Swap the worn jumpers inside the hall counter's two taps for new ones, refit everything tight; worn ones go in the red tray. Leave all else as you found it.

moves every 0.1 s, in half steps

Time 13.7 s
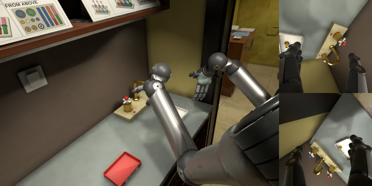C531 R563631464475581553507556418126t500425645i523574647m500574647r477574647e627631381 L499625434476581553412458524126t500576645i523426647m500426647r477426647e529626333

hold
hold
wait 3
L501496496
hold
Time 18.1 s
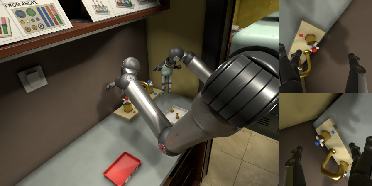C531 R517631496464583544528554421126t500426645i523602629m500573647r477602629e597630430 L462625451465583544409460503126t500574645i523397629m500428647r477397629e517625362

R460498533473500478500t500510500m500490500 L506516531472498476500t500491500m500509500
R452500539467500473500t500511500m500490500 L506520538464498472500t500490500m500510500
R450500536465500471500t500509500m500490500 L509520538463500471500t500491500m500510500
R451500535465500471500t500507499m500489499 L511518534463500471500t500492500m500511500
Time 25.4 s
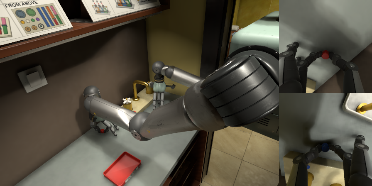C531 R518666487502600501471502404013t500483644i523587642m500514646r477587641e587624432 L433667427501600499401502512013t500517643i523422645m500486645r477422645e494609365

hold
hold
R500500500 L503498500
L504496502
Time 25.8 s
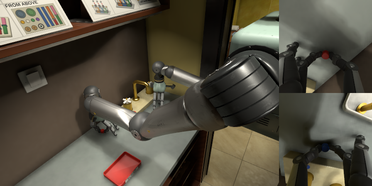C531 R517666487502600501472502404013t500483644i523587641m500514646r477583644e586624432 L433667427501600499401502513013t500517643i523422645m500486645r477422645e494609365

R501500502
hold
L503498498
hold
Rt500515493i500501499m500474487 Lt500485494m500525488
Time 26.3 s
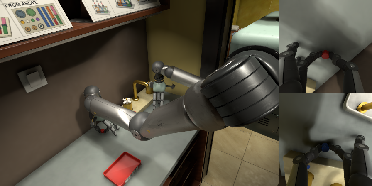C531 R517666487502600501472502404013t500483644i523587642m500514646r477582644e586624432 L434667427501600499401501513013t500517643i523422645m500486645r477422645e494609365

Rt500501500i500501500m500499500 Lt500501500m500501500
Rt500499500m500501500 Lm500500501
Ri500501499 Lm500500499
Rt500500499 Lt500500499
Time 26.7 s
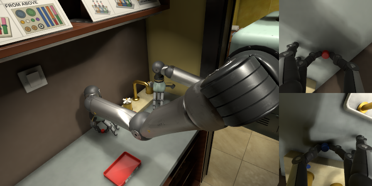C531 R517666487502600501471502404018t500480644i523586641m500515646r477582644e586624432 L434667427501600499401502513018t500519643i523422645m500483646r477422645e494609365

Ri500499501m500501500 Lm500500499
Rt500497499m500505500r500501499 Lt500504500i500498499m500496500r500498499
Rt500491500i500508494m500513500r500510493 Lt500511501i500488493m500489500r500488493
R503484498t500485501i500511492m500518501r500515490 L502486499t500515501i500486492m500486500r500486492
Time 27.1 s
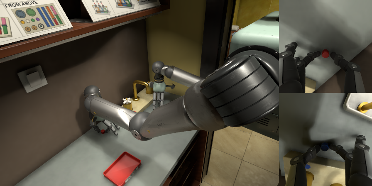C531 R517666487502600501471502404029t500475644i523589640m500521646r477587640e586624432 L434667427501600499401502513031t500525644i523416642m500476646r477416642e494609365

R503454498t500488501i500509494m500520500 L502464499t500511501i500486492m500490500r500486492
R504430509502492503500t500494501i500507495m500509500r500511492 L513442507503498500500t500505501i500489493r500489493
R508422527505478506500t500499500i500508493m500501500r500507494 L534430524503496500500i500490493r500490492
R507424545508468507500i500506495m500497500r500505496 L555428546500494500500i500493494r500493494
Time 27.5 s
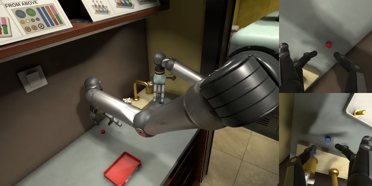C531 R518654490499600503479503402050t500467645i523597634m500534646r477600632e584622432 L436656429501600501401501511045t500532645i523403634m500469646r477403634e498609369

R499432558509464506500t500501500m500497500 L570426562500492500500i500495496r500495496
R486440561507464502500i500504496 L578432572502490499500
R475444559503468500500 L583440575500486497500r500499499
R463452551500474497500i500503497 L581450576499484498500
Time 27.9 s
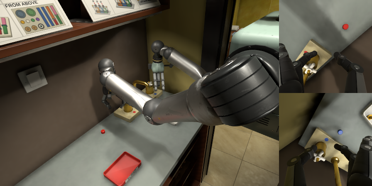C531 R514639505495600506508507401047t500467645i523599632m500532646r477602629e577613441 L455640447502600501400502501045t500532645i523397629m500469646r477398630e506605379

R453466541498482494500i500502498 L578460579498482501500
R448482527494490492500 L564478574498482501500
R444500513492496493500 L543496566498482501500
R457506503496500495500 L522504546500486500500r500497498
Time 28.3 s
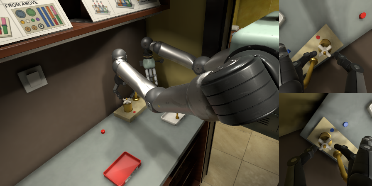C531 R502637510501600501515501401046t500467645i523598633m500532646r477602629e569597452 L467637463501600499401501488045t500532645i523398629m500469646r477401632e509598386

Ri500503498 L507502515500494500500
R499498496500500500500 Lr500496497
Ri500504496 Lr500498498
hold
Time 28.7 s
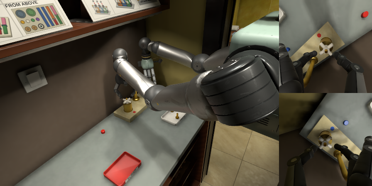C531 R501637510502600501515501401046t500467645i523601631m500532646r477602629e568594453 L468637464501600499401501486045t500532645i523398629m500469646r477398630e508596387

Lr500499499
hold
hold
hold
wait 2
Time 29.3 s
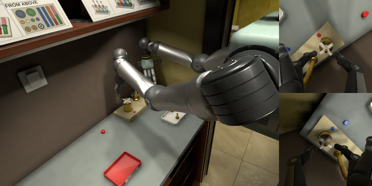C531 R501637510502600501515501401046t500468645i523602629m500532646r477602629e568594453 L467637464501600499401501486045t500532645i523398629m500469646r477399630e508596387

R502498493 L502500496
L501500494
hold
hold
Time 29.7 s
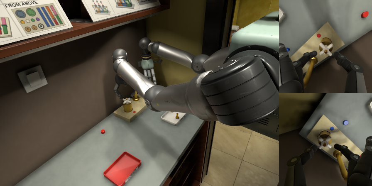C531 R501637510502600501515501401046t500468645i523602629m500532646r477602629e568594453 L467638464501600499401501486045t500532645i523398629m500469646r477399630e508596387

hold
R502512496t500503500m500497500 L500512497t500497500m500503500r500499499
R502526496t500504500m500496500 L500526497t500495500m500504500
R502530496t500504500m500496500 L500532497502498499500
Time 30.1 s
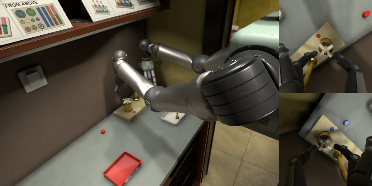C531 R501639509502600501515501401044t500469645i523602629m500530646r477602629e569595453 L467640464501600499401501487043t500531645i523398629m500470646r477399630e508597387

R502524496t500504500m500496500 L502526496t500495500m500504500
R502514496t500504500m500496500 L502514496t500495500m500504500
Rt500504500m500496500 Lt500495500m500504500
Rt500504500m500496500 Lt500495500m500504500
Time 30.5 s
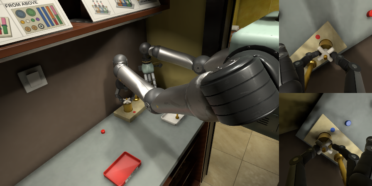C531 R501644509502600501515501401034t500474645i523602629m500525646r477602629e570596453 L467645464502600500401502486032t500525645i523398629m500476646r477399631e508598386

Rt500504500m500496500 Lt500495500m500504500
Rt500504500m500496500 Lt500495500
Rt500504500m500496500 Lt500495500m500504500
Rt500499500m500496500 Lt500495500m500504501
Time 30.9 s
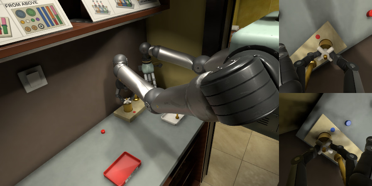C531 R501644510502600501515501401027t500477645i523602629m500521646r477602629e570596453 L467645464502600500401502486024t500520645i523398629m500479646r477399631e508598386

Rm500496500 Lt500501500m500500501
Rm500496500 Lt500496498m500505498r500499499
Rm500496500 Lt500491496i500504503m500512495r500502501
Rm500496500 Lt500492497i500508506m500510496r500506505
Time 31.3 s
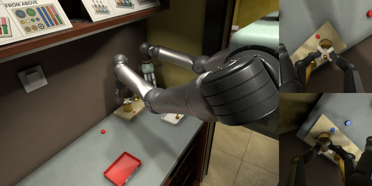C531 R501644509502600501515501401023t500475645i523602629m500516646r477602629e570596453 L467645464502600500401502486020t500519645i523399630m500482646r477401632e508598386

R502494496m500496500 L503494498t500493498i500506505m500507498r500507505
R502476496t500502499m500498499 L502476496i500506505r500505504
R502456496t500506498i500497503m500493497r500498502 L502456496t500493498i500507505m500507498r500504503
R502446496t500507498i500494505m500492496r500494505 L503446498t500492498m500509497
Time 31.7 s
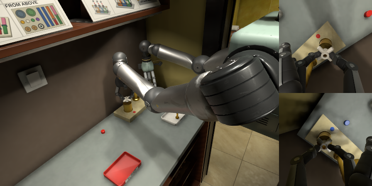C531 R501640509501600501515501401018t500477644i523602629m500513646r477602630e569595453 L467640464502600500401502486019t500518644i523407637m500482646r477410639e508597387

R505446496501502502500t500506499i500494505m500492497r500492506 L502450493i500507504m500510497
R512460493504508505500t500506499i500494505m500493498r500493506 L490466480t500491497i500507504m500512496r500501501
R514478492504510505500t500498502i500505496m500504504r500506495 L482484476t500490496i500507504m500515494
R507492492502506503500t500501502m500503504 L488494484t500488495i500507503m500518493
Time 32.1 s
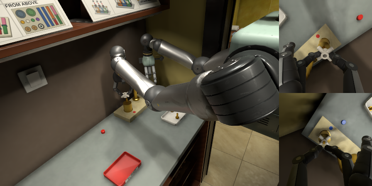C531 R503631509499600503510503401005t500482643i523597634m500506644r477596635e569597451 L465633461501600500401502486018t500517644i523415642m500482646r477411640e508596387

Rt500501502m500501503 L497498492i500505502
Rt500503501m500497501 Lt500493497i500505502m500511496
Rt500505500m500496500 Lt500495499m500508498
Rt500505500
